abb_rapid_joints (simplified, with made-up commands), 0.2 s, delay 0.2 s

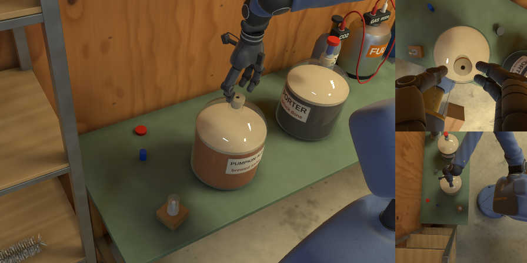R joints 140 23 -116 115 -66 37 -117, 644 -38 1042, 4 1 -100, 43 -90 1, 56, tips 0 -39 176, 15 39 177, -15 39 177. Torso joints 487. Camera -181 530 1844, 62 -34 -71, -40 -91 9
MoveAbsJ [139.9,23.3,-116.4,114.5,-66.2,36.8,-116.7], v10, fine, tool0;
g_MoveTo 55.9;
Set_thumb [0.0,-39.3,175.8];
Set_index [15.2,39.1,177.4];
Set_middle [-15.2,39.1,177.4];
Set_torso [487.4];

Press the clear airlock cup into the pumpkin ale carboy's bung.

MoveAbsJ [142.2,30.0,-109.8,120.7,-60.9,27.7,-96.2], v200, fine, tool0;
g_MoveTo 51.7;
Set_thumb [0.0,-40.2,176.6];
Set_index [15.2,38.4,177.7];
Set_middle [-15.2,38.4,177.7];
Set_torso [486.2];
